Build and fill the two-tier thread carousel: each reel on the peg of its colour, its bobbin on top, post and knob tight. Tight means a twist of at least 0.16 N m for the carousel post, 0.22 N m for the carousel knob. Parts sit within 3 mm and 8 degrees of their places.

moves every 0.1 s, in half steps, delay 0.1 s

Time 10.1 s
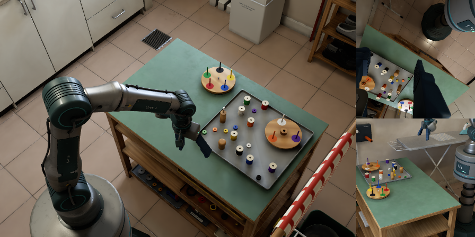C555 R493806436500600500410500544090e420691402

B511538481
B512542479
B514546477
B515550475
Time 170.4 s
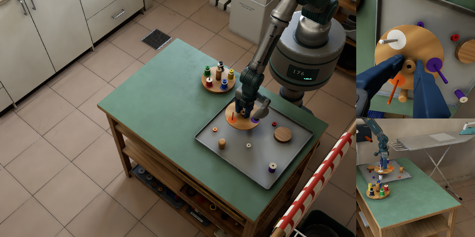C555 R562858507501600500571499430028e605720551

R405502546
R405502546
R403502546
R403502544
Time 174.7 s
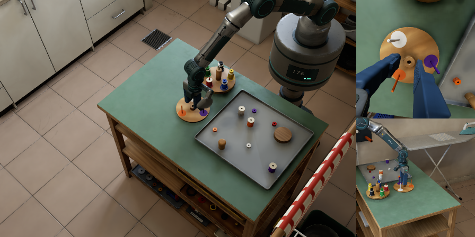C555 R508867531500600500572500430036e574742564

R556440487500476500500
R583462479500472500500
R601478473500468500503
R611492471500470498500
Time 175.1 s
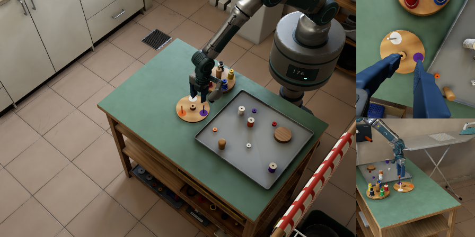C555 R519854528499600500582500442036e584729564

R612498471502472498500
R613500473502472498500
R613500473500472498500
R611500473500474498500
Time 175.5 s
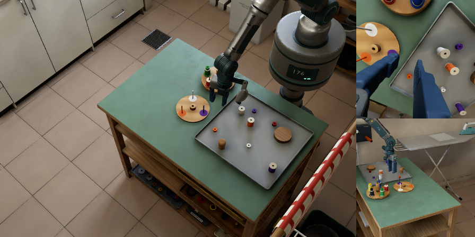C555 R543854521500600500592500462039e595720560

R611500471500474498500
R611500471500472498500
R612502471500472498500
R612500471500474500500
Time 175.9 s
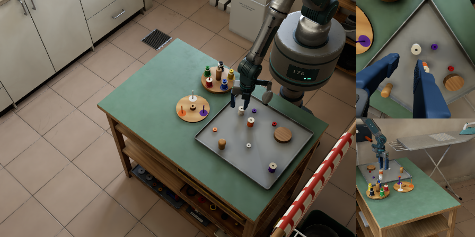C555 R566854515500600500598500481039e607715556

R612502471500474500503
R609504472498472498500
R603510475499470496500
R584518481500474498500
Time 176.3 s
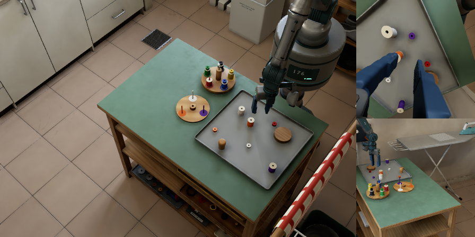C555 R590856509499600500600501502042e619711551

R560528486500480498500
R533530493500488498500
R512524498498494498500
R502512500
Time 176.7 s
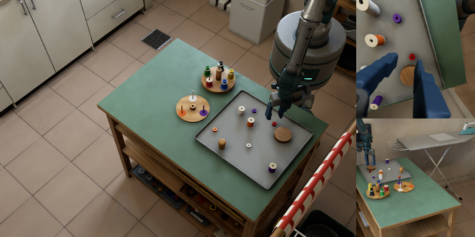C555 R603861505500600501599500517042e624713545

R500504500
R500500502500500500500
hold
hold
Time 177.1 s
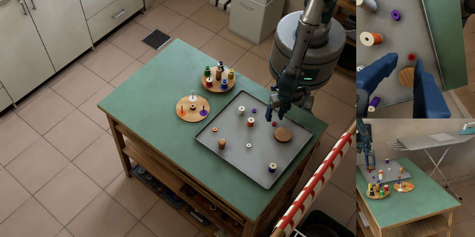C555 R603863505500600500598500518042e623715544

R502516502500500500494
R500534502500500500487
R500548502
R500548502500500500486
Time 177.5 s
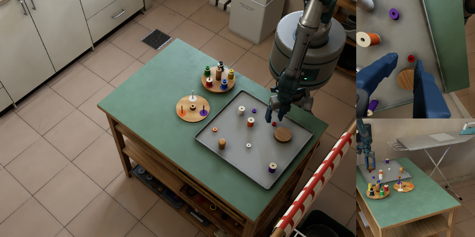C555 R603867505500600500598500518041e622717542

R500538502
R500522502
R500512502
R500508502
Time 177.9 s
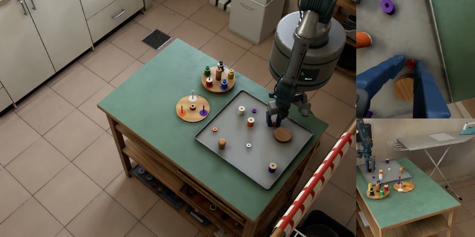C555 R603876505500600501598499518027e619723537

hold
hold
hold
R500500502500500500487
hold
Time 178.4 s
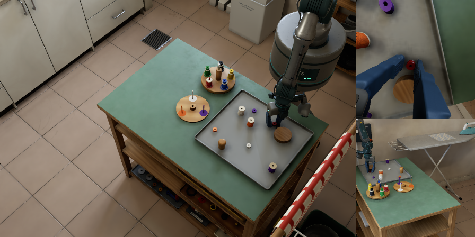C555 R603877505500600500598500518027e619724536

hold
hold
hold
R500500502500500500494
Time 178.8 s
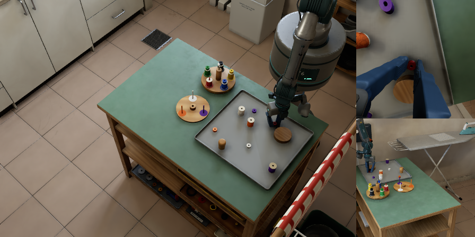C555 R603877505501600500598499518019e619724536

hold
hold
R495482505500502500500
R486466513500504500500
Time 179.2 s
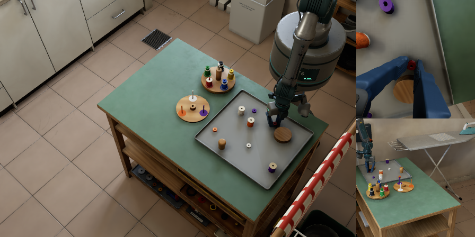C555 R603876505501600500598499518018e619724536

R464454534500508500500
R443454550500512502500
R429462561500514500500
R424470566500512500500
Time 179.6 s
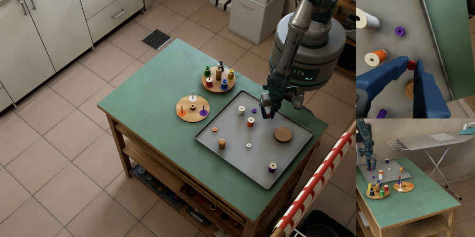C555 R593868513500600500599500511018e616718545

R420472567502512502500
R420472567502512502500
R422472567502512502500
R422472567500514502500
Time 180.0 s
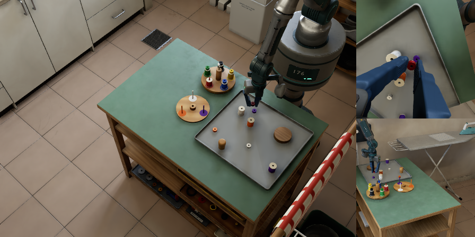C555 R576862527501600500600499502018e608714557

R420470567500514502500
R420472569502512502500
R420472567502512502500
R422472567502512502500
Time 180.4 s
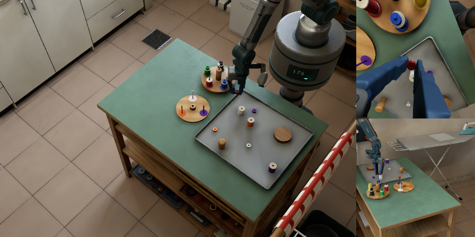C555 R559857542501600500600499493018e601712568

R422470567500512502500
R422472567500512502500
R423476565502512502500
R428484559502514502500
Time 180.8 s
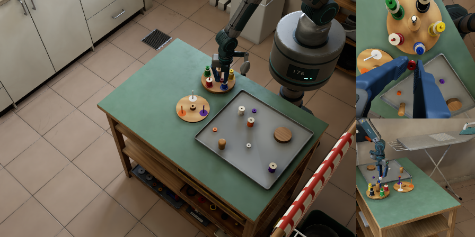C555 R542851556501600499599499484018e595711578

R442500548502512502500
R460516537500508502500
R480520520500506502500
R495518507
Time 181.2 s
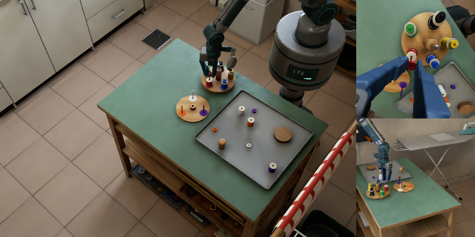C555 R530852565501600500597499476018e589715584

R502510502
hold
R502498502
hold
hold
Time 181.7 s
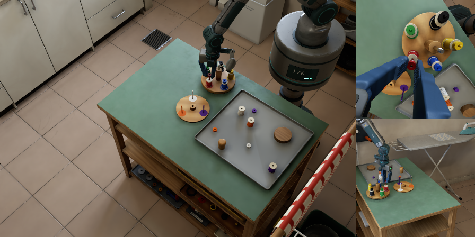C555 R530854565500600500597500475018e587717584

R504502501
R504506501
R502510502
R502514502
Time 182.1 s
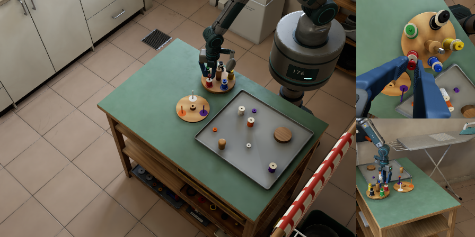C555 R530856565500600500597500475018e587717584

R502516502
R502516502
R502522502
R502518500
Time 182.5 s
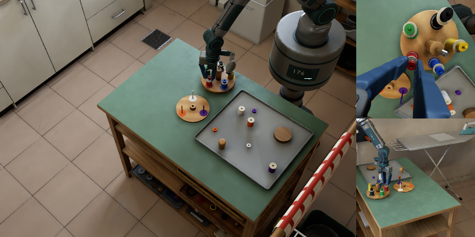C555 R530860565500600500597500475018e585719583

R502508500
R502504500
hold
hold
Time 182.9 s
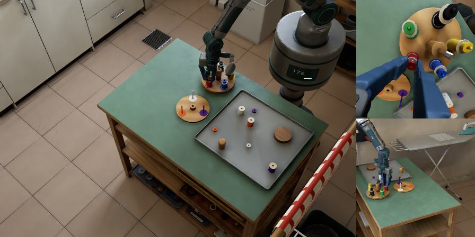C555 R530862565500600500597500475018e583721582

R502502502500500500510
R502502502500500500508
hold
hold
hold
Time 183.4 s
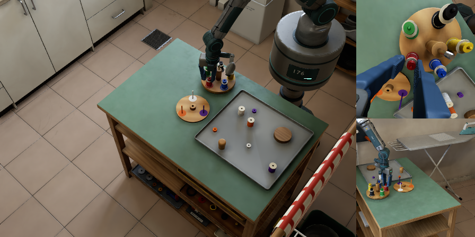C555 R530862565500600500597500475027e583721582

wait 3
R504500501
R504496499
R504480499
R502462498500500500503
R493454487
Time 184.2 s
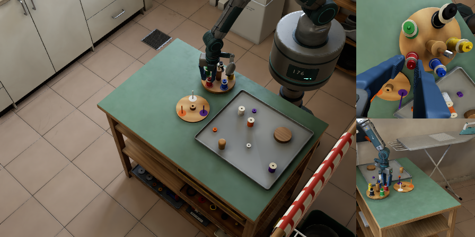C555 R530860565500600500597500475027e584720582

R481460469500500500506
R464476444
R454494424500500500504
R448506415
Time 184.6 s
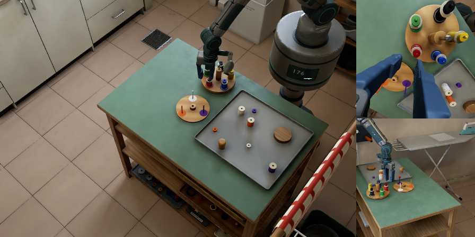C555 R526853558500600500597500475033e586719580

R448512415500500500503
R451522420
R457534429
R470542451
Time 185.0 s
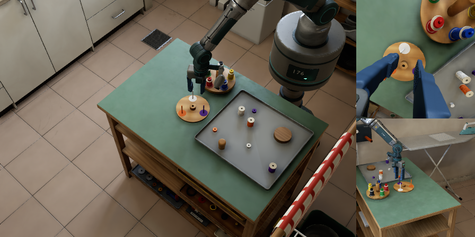C555 R514856540501600501597499475040e580730570

R482544471
R494534489
R499522496498500502503
R502510502498500502503
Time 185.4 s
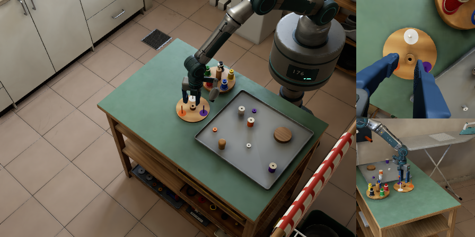C555 R509865532501600501597499475040e575741565

R502504502498500502503
hold
hold
hold
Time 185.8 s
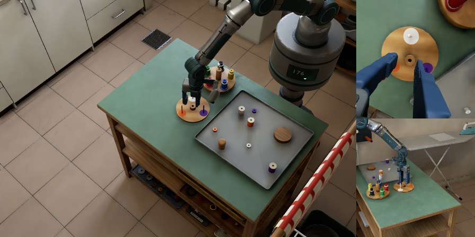C555 R509867532500600500597500475043e575742565

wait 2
R502514502500500500495
R502532502500500500493
R502536500
R502524500
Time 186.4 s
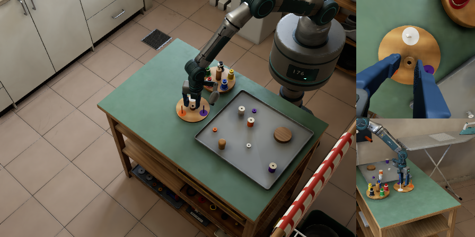C555 R509872532500600500597500475036e573744564

R502514502
R500506502
R500502502
hold
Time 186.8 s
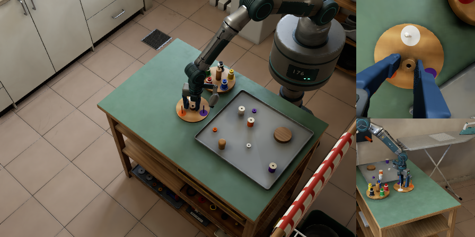C555 R509875532500600500597500475036e572747564

hold
R502496502500500500483
hold
hold
hold
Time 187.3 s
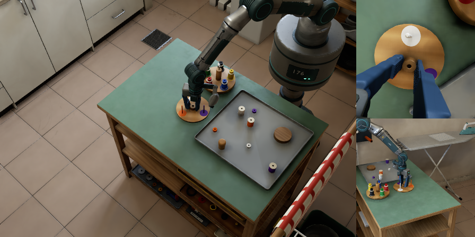C555 R509875532500600500597500475029e572747564

hold
hold
R502478502500504500500
R505456503500510500500
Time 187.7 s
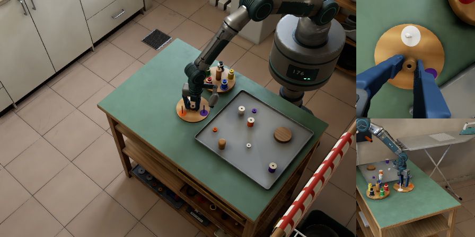C555 R509875532501600500597500475028e572747564

R507428507500518500500
R513412516500524500500
R522402526500530500500
R532406538500532500500
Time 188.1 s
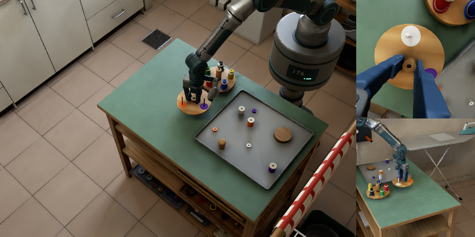C555 R511860534500600500592500461028e576738566

R541416551500532500500
R549428561502532500500
R557442570502532498500
R562454575502530498500
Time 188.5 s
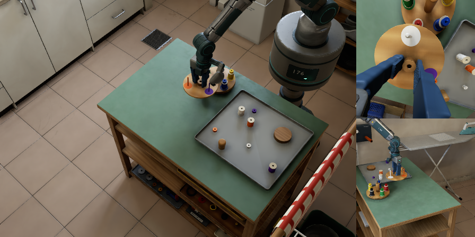C555 R520844545499600500580500440028e586721574

R565464579500528498500
R565470579500526500500
R563478577502528500500
R559484572502528500500
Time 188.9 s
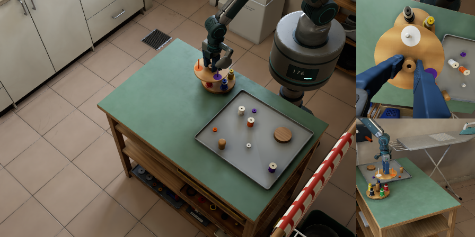C555 R533837562499600499565499424028e597708584

R546500558502524498500
R535514542502518498500
R519520523502512500500
R508518509
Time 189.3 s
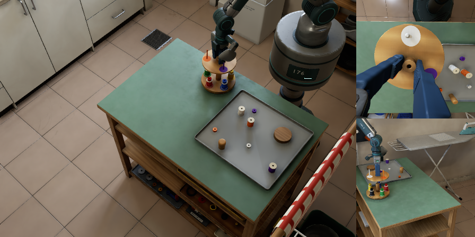C555 R541838572501600499552499415028e603704590

R505510503500502500500
R502502502
R502498502
hold
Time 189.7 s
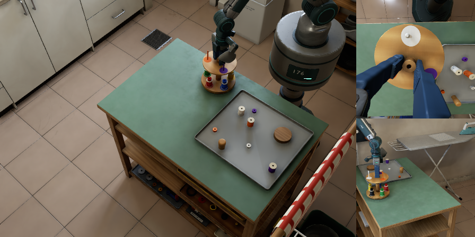C555 R542841573500600500550499414028e601704590

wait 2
R502500502
R502504502
R502510502
R502512502
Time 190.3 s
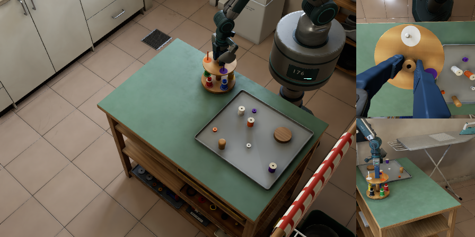C555 R542842573500600500550499414028e601705590

R502512502
R502508502
R502504502
hold
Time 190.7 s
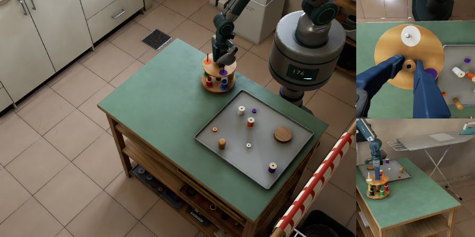C555 R542845573500600500550499414028e599706589

hold
hold
R502508502
R502520502
R502526502
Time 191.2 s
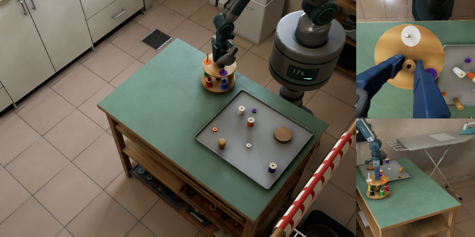C555 R542846573500600499550499414028e598707589

R502524502
R502518502
R502512502
R502506502
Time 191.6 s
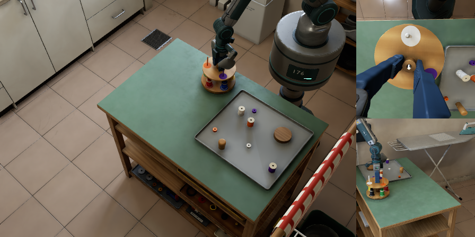C555 R542852573501600500550499414028e594710588

R504504501
hold
hold
R502502502500500500510
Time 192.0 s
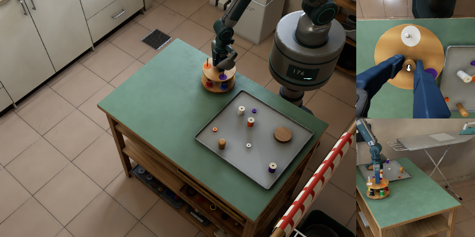C555 R542853573500600500550500414028e594710588

R502502502500500500508
hold
hold
hold
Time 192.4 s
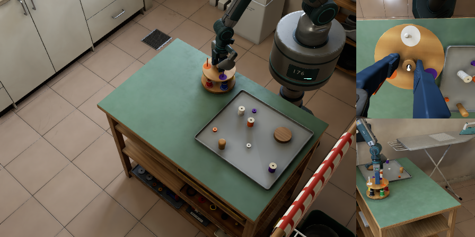C555 R542853573500600500550500414036e593710588

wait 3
R504500499
R504494499
R504478499
R504456501
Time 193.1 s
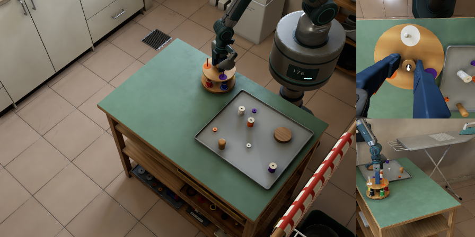C555 R542852573500600500550500414036e594710588

R504432501
R504420497
R502428479500496500500
R499446457500492500500
